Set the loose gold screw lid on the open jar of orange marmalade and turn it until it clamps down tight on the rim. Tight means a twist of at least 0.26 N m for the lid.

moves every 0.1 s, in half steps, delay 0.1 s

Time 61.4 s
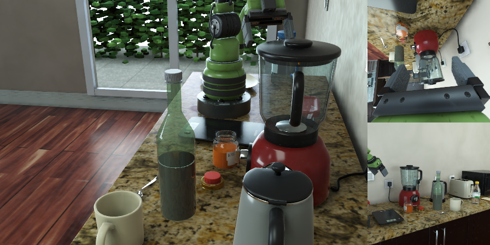C523 R557556503507579439600498509094

hold
R495500494502510495500
R487502482502524486500
R473508462504548471500
R458514440503572456500
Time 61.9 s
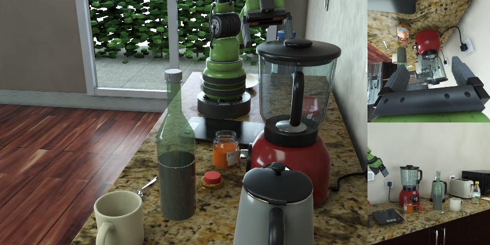C523 R555556500505579439599490496094

R446524420503590447500
R435532407503598441471
R430542401506602439500
R426550398511602439500
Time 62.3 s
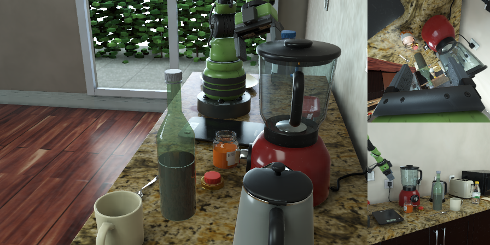C523 R544562484498581441572460443065

R427556400515604439500
R428562402520606441500
R431566404523608442500
R435572407526610443500
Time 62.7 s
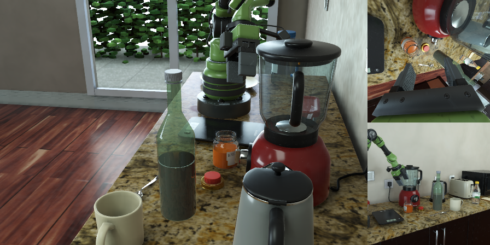C523 R532573467494589454506455411065

R441574415526610448500
R447574423527606454500
R455570435526598461500
R463566447525588468500
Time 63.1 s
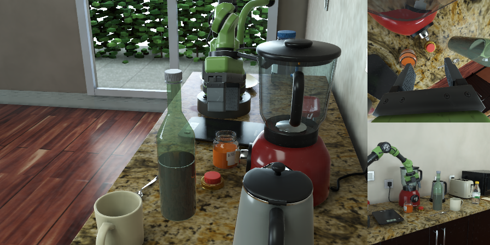C523 R522586452498596473438477425065

R470560457521576474500
R480550468516552483500
R488538479513528489500
R495522489507510497500
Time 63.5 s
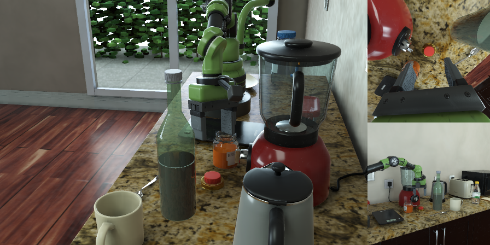C523 R518596446502599485413494450065

R498512496504504498500
hold
hold
hold
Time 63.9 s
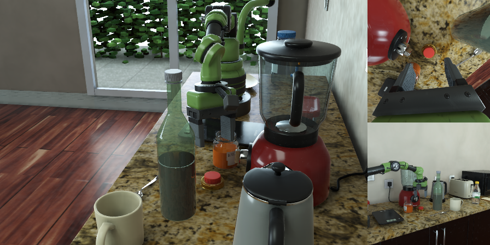C523 R517597446503599486413496452065

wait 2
R500512500500498500500
R500528500
R500552500500498500500
R500568500501498502500
R500578500
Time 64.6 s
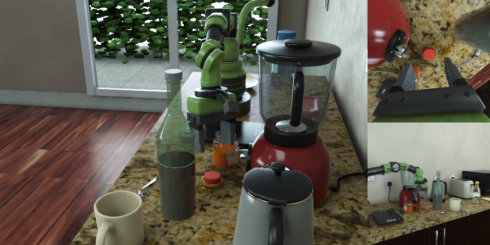C523 R517603446503599486413496451065

R500578500
R500572500
R500562500
R500546500
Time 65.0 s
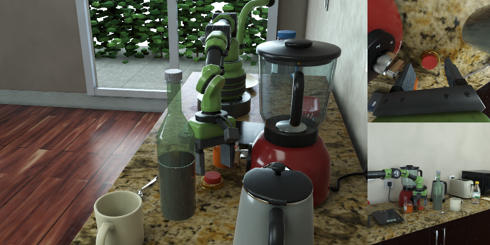C523 R517617446502599487413495450065

R500530500
R500516500
hold
hold
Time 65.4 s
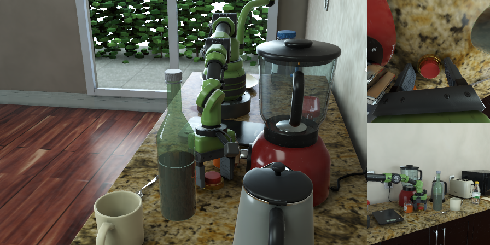C523 R517622446502599487413495450065

hold
R500500500500500500460
R500500500500500500460
R500500500500500500460
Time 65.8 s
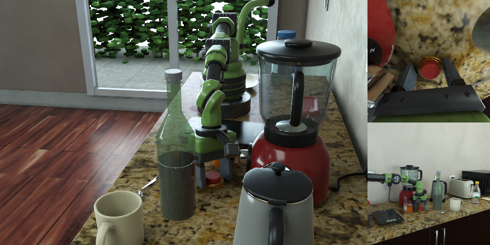C523 R517622446502599487413495450053

R500500500500500500490
R500494500500500500490
R500482500500500500490
R501464502
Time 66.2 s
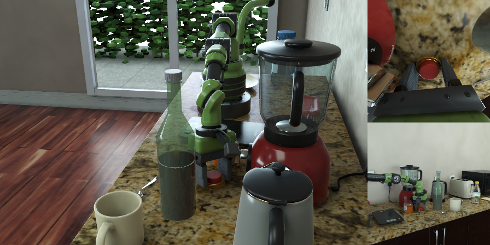C523 R517621446502599487413495450052

R501442506
R502426513
R504414518
R506414526
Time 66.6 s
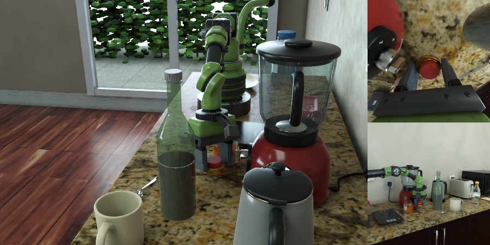C523 R518609448502599486413495450052

R508416536
R514428551
R522446565
R530466572
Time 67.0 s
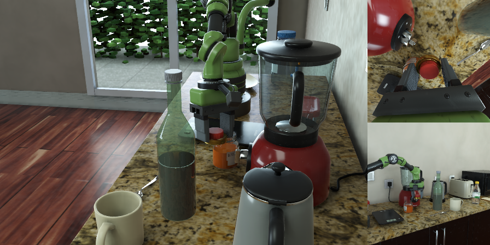C523 R520595456502599486413495450052

R533482573
R530492563501500497500
R523496547
R516498528
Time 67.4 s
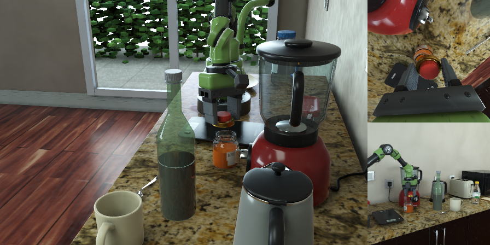C523 R525593467503599486413496450052

R509500514
hold
hold
R500500500
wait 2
R500510500
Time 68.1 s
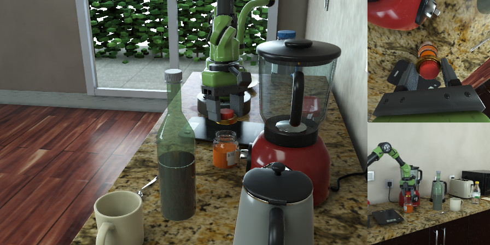C523 R526593469503599486413496450052

R500522500
R502532499
R502536499
R502532499
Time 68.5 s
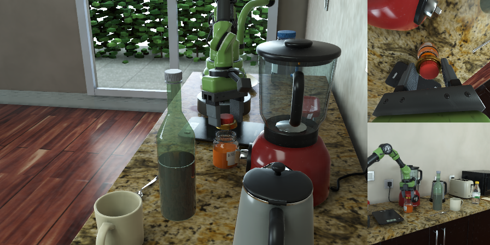C523 R527598469503599487413496450052

R500526500
R500518500
R500516500
R500514500
